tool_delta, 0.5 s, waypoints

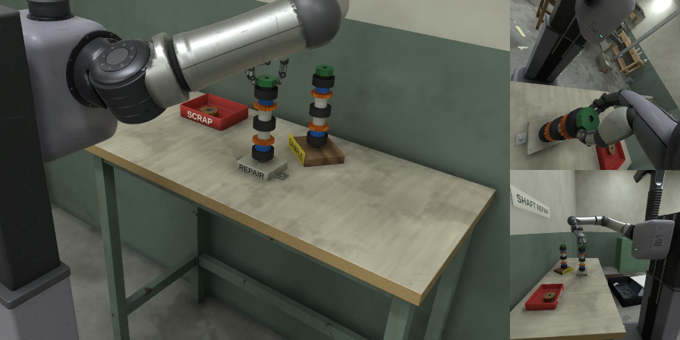R 41 381 1085, 0 100 0, -100 0 -5, 37, tips 13 15 104, 20 64 106, 5 64 105, -8 34 55. Base. Camera 1396, 2 48 87, 100 -4 0

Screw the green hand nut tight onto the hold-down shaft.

R501499501500500566481t502528492i498486496m499487495r500500495 B500500500
